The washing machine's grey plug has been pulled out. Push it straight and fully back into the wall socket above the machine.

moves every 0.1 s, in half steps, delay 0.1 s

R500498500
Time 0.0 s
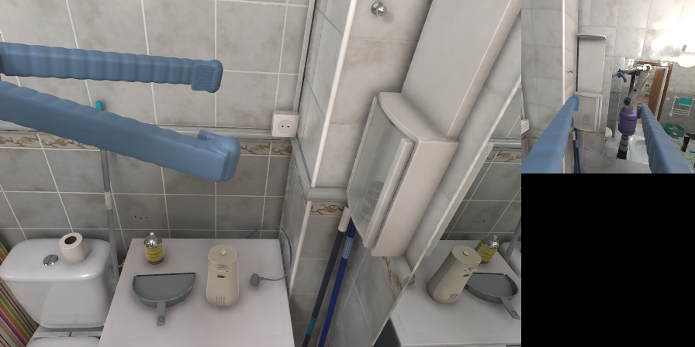C537 R496549343597518518518501402190e455505240

R504500502496506498500
R507502504490514493500
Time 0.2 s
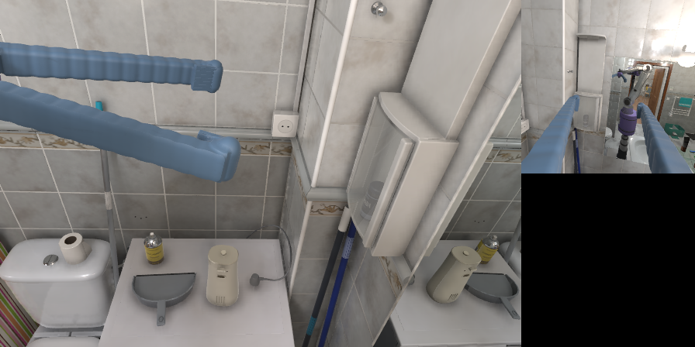C537 R497549343597518518518501402190e455505240

R508508511483520489500
R515514514480526490500
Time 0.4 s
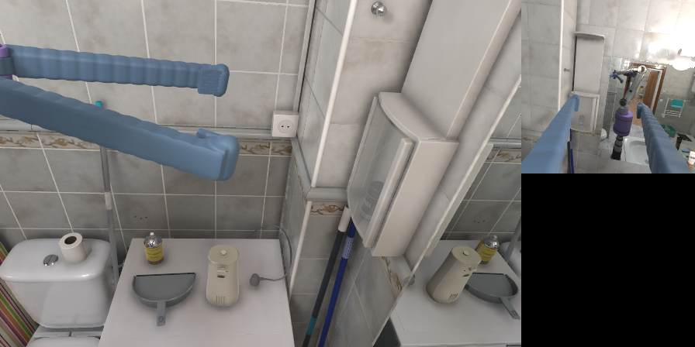C537 R497550344598515511511496401190e449503244

R522518514479528492500
R527524518482528495500
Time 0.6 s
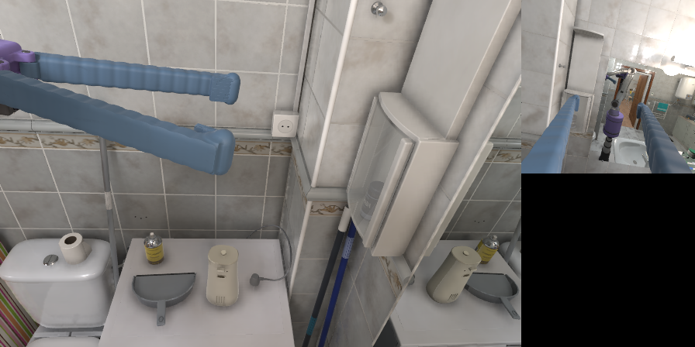C537 R500552345599512499500488401190e439499254

R531530523487528500500
R535536524488526501500
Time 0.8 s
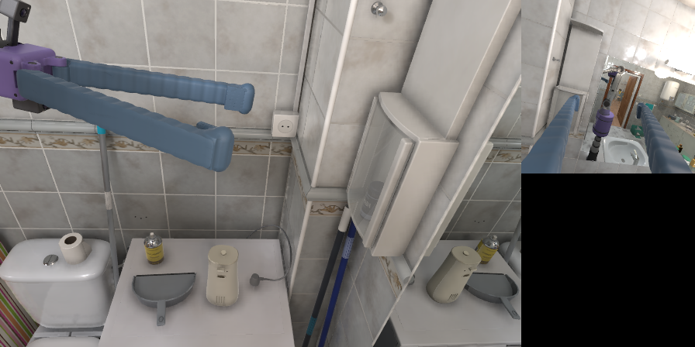C537 R502554347599510489491483402190e431497267

R536542530493526505491
R543554535503526513500
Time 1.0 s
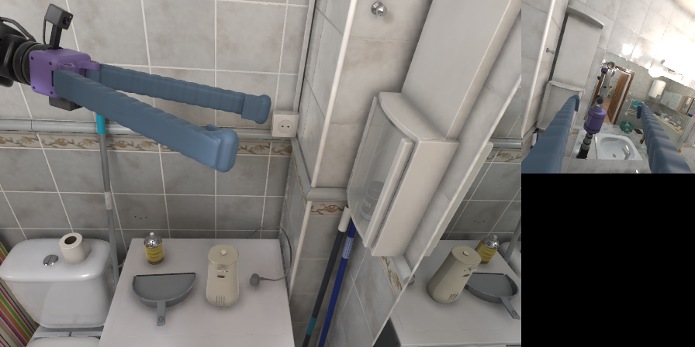C537 R505558349597510478480478404190e426496281

R546564541512526520479
R547572544524526523500
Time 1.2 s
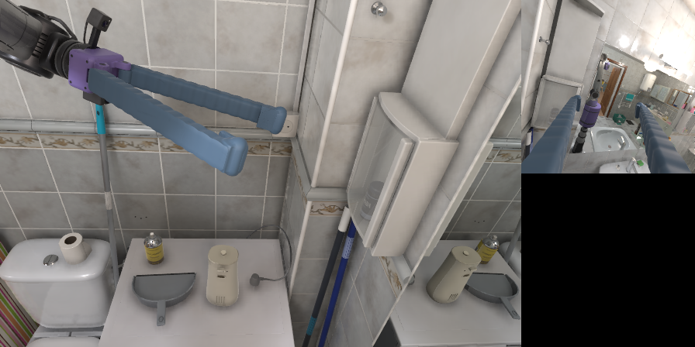C537 R511565354592516464468478408176e424497295

R544578547535526529486
R539578547543522531500
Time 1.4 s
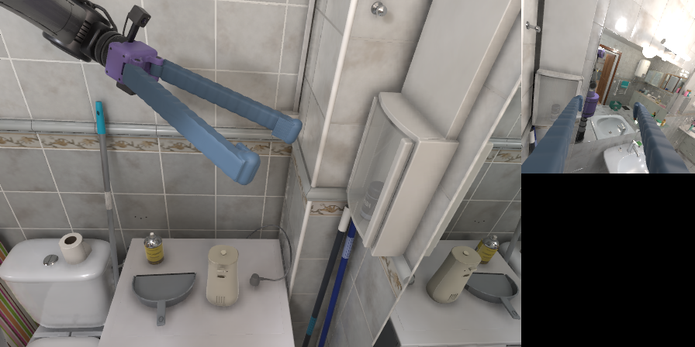C537 R515571358587525457461481410168e426499307

R534576544547520531485
R527572540549518527500
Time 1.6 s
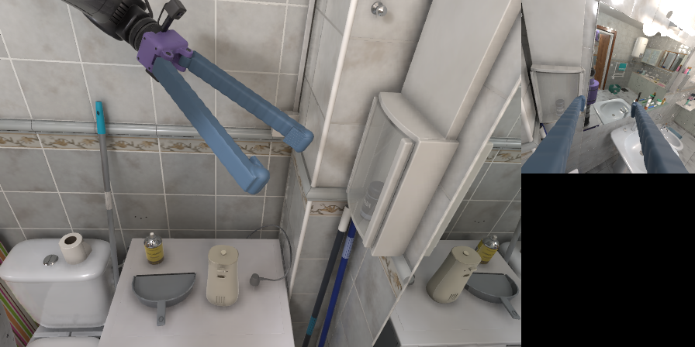C537 R520582365575545453451492413149e429500313

R523572543551518528483
R520576544551520528500
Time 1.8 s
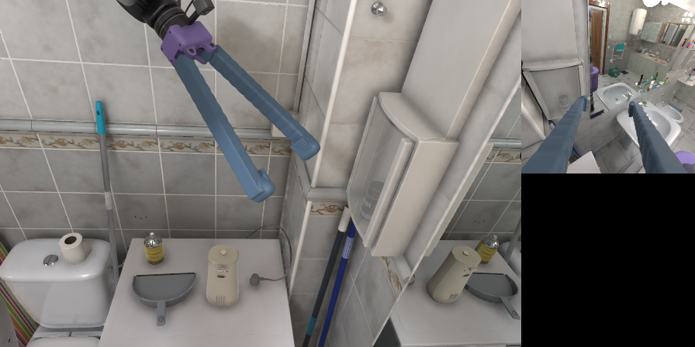C537 R523590369566561456444501417134e432500314

R518578543549524527481
R517582547547526526500
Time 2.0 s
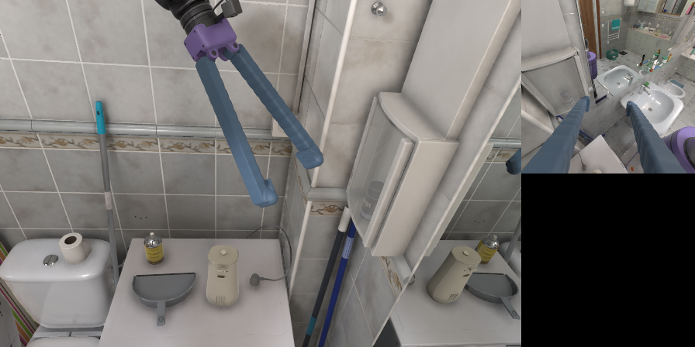C537 R525599374555575462435508424117e436501314

R515586550547528526480
R512590551547530526500
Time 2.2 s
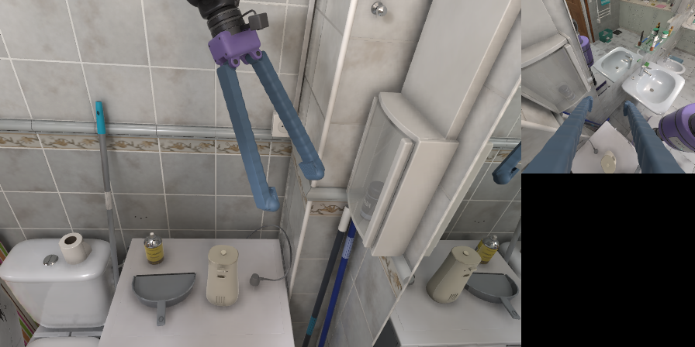C537 R527609379543585469426513434099e440501314

R510590547545532525483
R507592548544534524500
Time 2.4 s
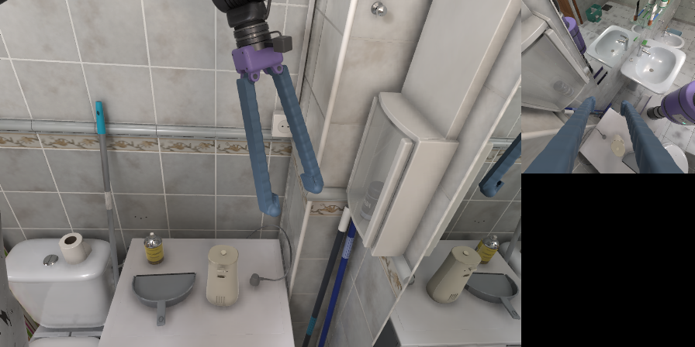C537 R528619384530593479417515446081e444502315

R504594549541538525489
R501596547538540526500
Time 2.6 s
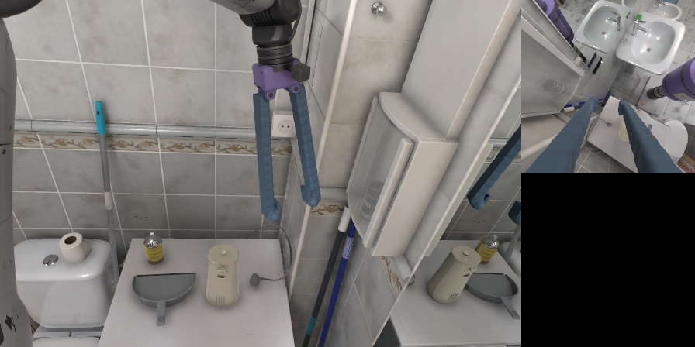C537 R529630390519598489409513460066e449502315

R501596547537542525495
R497596546535544524500
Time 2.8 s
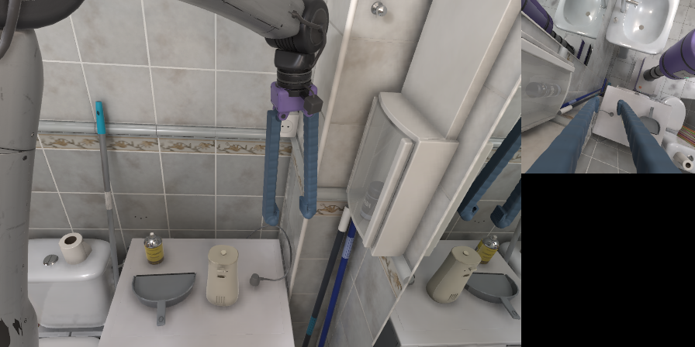C537 R529641395508600499403508476056e455504316

R495598545533546523500
R494600542529550522500
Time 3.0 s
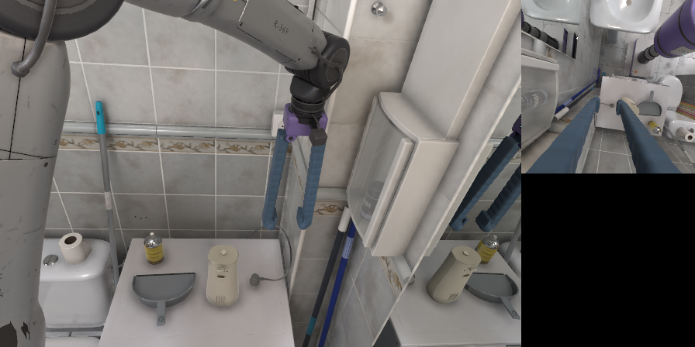C537 R529651400499599510400500493056e461505317

R493600541525552522500
R490600542522552523500
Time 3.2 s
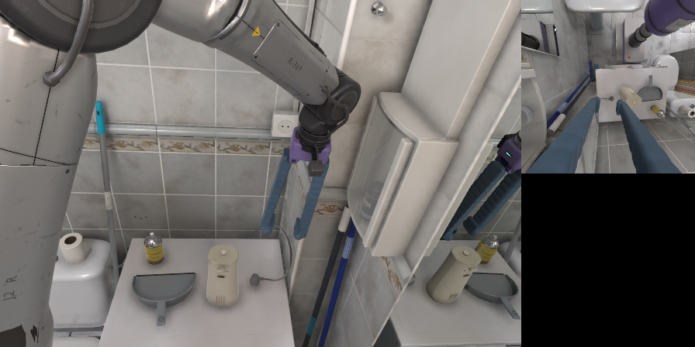C537 R529663404494598520401491512056e466507319

R490604542519552521500
R489604539515552519500
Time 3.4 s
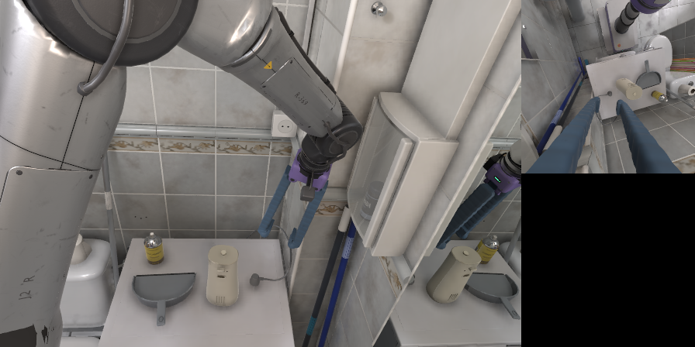C537 R528674409490595528406481529056e472510321

R487602538510552516500
R487604534506546514500
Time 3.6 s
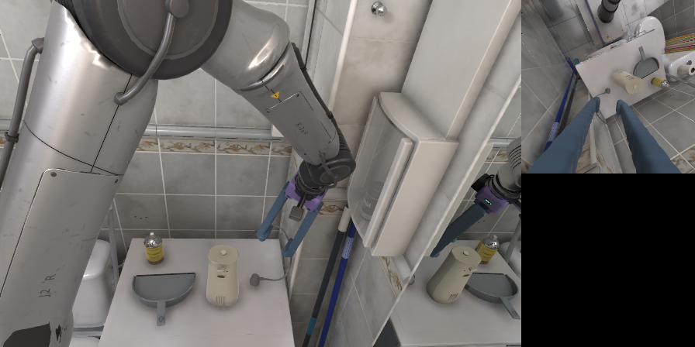C537 R527686414489593534415473546056e478514325

R487606534504540511500
R485606533500534509500
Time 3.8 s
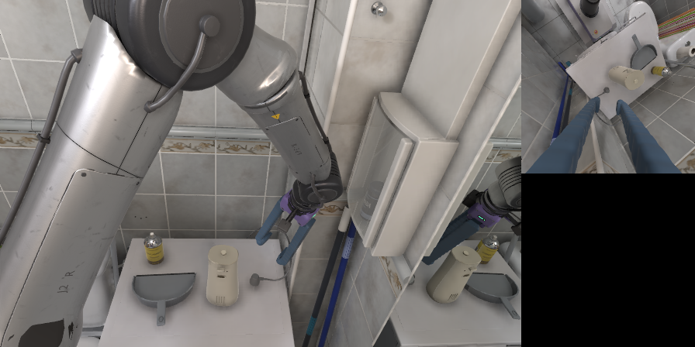C537 R526698417489592537425468559056e483518330

R483606534496528507500
R484608532495520506500
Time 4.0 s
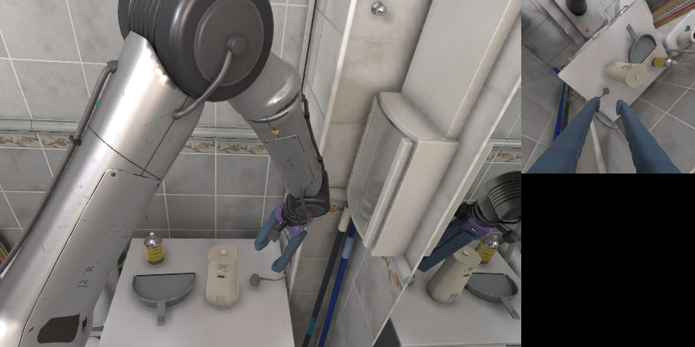C537 R524709421490592537434466567056e488523337

R485606530495512506500
R486594524495506506500
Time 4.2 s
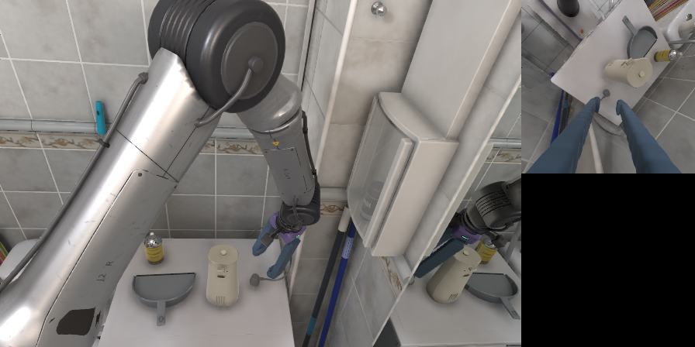C537 R523722425490593535440466572056e492530345

R490578520495502504500
R493556514
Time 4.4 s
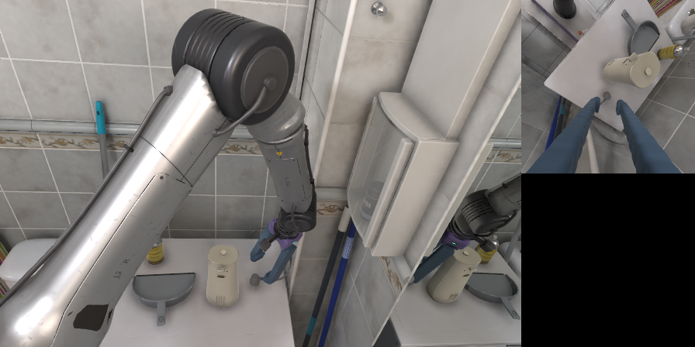C537 R521732427488594533442467574056e497538353

R495536509500500500500
R496516503
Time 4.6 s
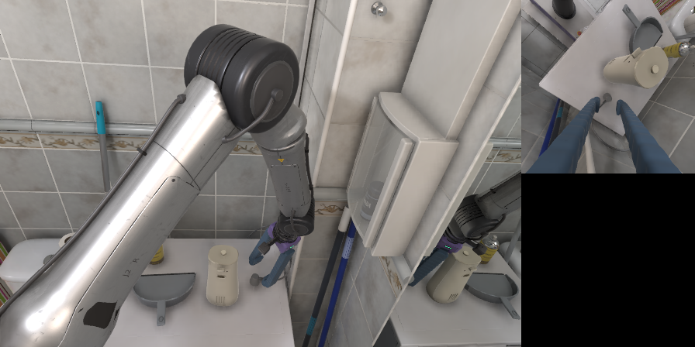C537 R521738429487594532442467574056e499544357

hold
hold
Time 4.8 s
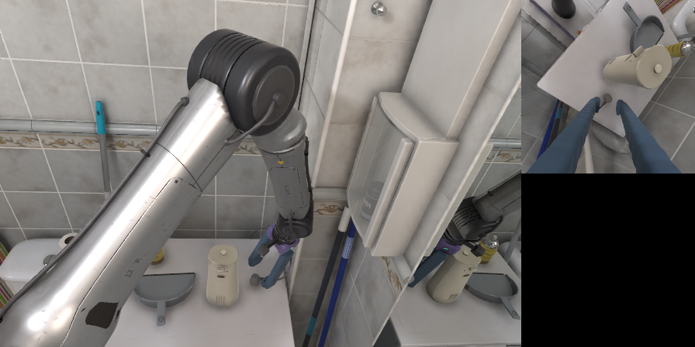C537 R521739429487594532442467574056e500545359

hold
hold
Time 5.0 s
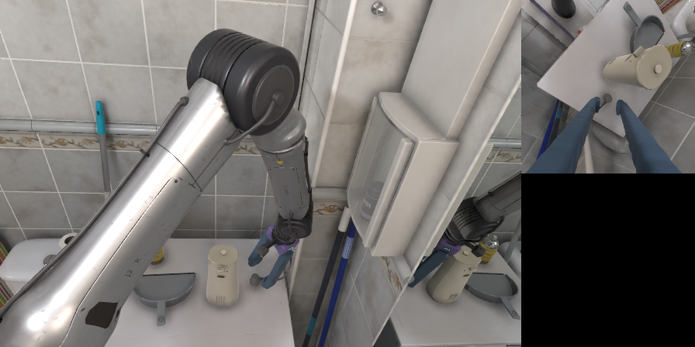C537 R520739429488594532442467574056e500545359

hold
R501494498
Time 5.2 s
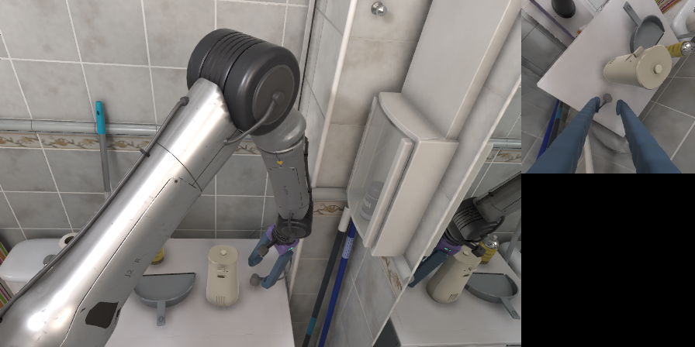C537 R521739429488594532442467574056e500545359

hold
hold
